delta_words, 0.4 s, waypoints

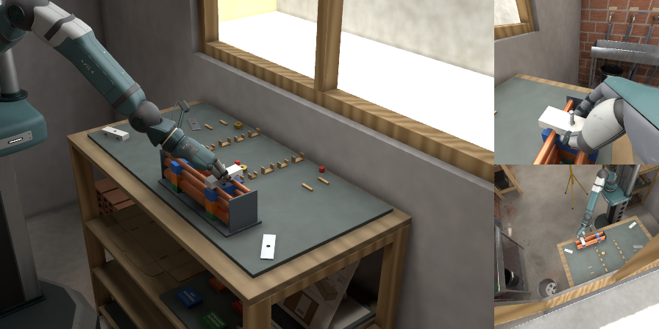R -65 717 1282, 51 78 36, 58 -1 -81, 13, tips 15 27 124, 15 66 125, 6 45 63. Base. Camera 853, 0 47 88, 100 1 0

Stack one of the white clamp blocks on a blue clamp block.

R down 10 tipaway 0 close 13t501517495i502483495m500500500
